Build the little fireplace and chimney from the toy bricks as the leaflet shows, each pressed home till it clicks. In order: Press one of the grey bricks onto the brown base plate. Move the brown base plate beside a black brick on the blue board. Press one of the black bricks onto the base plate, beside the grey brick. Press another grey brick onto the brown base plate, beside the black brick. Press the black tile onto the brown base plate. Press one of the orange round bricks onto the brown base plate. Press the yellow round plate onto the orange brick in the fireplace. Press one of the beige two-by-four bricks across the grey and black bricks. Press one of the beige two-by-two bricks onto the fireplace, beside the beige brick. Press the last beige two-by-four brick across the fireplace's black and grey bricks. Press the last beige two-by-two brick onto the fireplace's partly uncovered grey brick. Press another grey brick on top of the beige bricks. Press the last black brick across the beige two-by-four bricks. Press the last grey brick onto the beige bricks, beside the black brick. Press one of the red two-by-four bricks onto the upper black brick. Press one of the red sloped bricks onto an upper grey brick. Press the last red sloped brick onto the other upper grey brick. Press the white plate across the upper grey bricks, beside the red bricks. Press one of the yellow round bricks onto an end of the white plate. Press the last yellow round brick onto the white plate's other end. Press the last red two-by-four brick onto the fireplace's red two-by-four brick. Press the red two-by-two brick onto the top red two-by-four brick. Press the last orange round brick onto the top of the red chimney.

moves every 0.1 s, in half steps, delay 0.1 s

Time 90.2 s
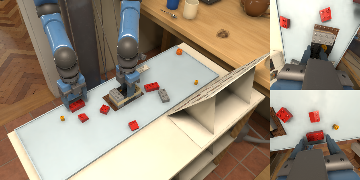C548 R443690408500600500423500437073e412629481 L497685417500600500438500578030e499619496

R500504496
R500512496
R502522496
R502526496
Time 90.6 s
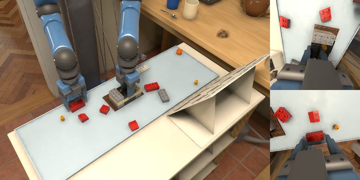C548 R443691408500600500423500437073e412629481 L497685417500600500438500578030e499619496

R502524496 L501522502
R501516494 L499512503
R502508496500500500460 L499502503500500500510
R501502497500500500460 L499500503
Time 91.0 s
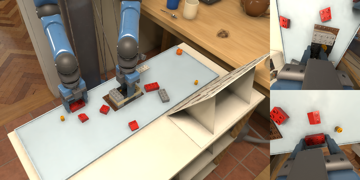C548 R443696407500600500423500437073e412629480 L497685417500600500438500578030e499620497

R500500500500500500460
hold
R499498503500500500460 L498498501
R500500500500500500490
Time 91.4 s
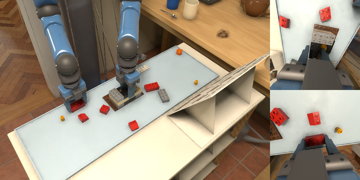C548 R443696407500600500423500437063e412629480 L497685417500600500438500578040e499620497

R500500500500500500490 L499498498
R500490500500500500490 L502488499
R500476500 L500476500
R500456500 L499470503
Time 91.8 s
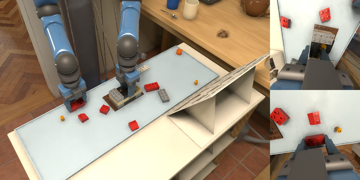C548 R443695407500600500423500437062e412629480 L497683417500600500438500578040e499620497

R498438501 L501470502
R498430501 L513482502500504500500
R500432500500498500500 L528494504500508500531
R502450499 L555500509502514499500
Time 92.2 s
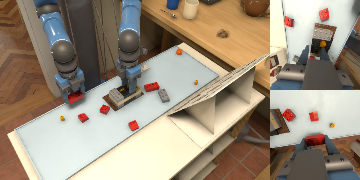C548 R443681407500600499423500437062e412629481 L499678418500600499440501580040e499620498

R501472502 L580504512502522499500
R501488502 L604516516500528500500
L616528520500530500500
L607540521500528500500
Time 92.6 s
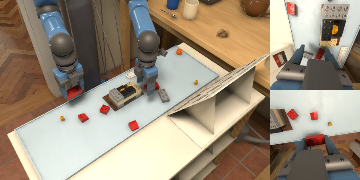C548 R443675407500600500423500436062e412629480 L515680419500600500452500588071e505621499

R500500500 L589546515500526500500
L562538509499518498500
L537524503499510498500
L515510502
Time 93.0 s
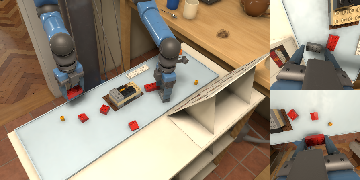C548 R443675407500600500423500436062e412629480 L536689423500600500470500595071e512620499

L503502501
hold
hold
hold
L500512500500502500500
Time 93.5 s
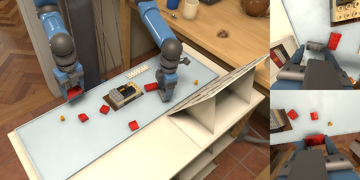C548 R443675407500600500423500436062e412629480 L537690423500600500471500596071e513619499

L499522498
L500524500
L500522500
L500516500
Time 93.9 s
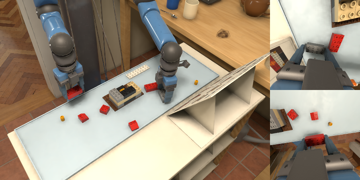C548 R443675407500600500423500436062e412629480 L537694423500600500472500596071e513619498

L500508500500500500460
L500502500500500500460
L500500500500500500460
L500498500500500500460
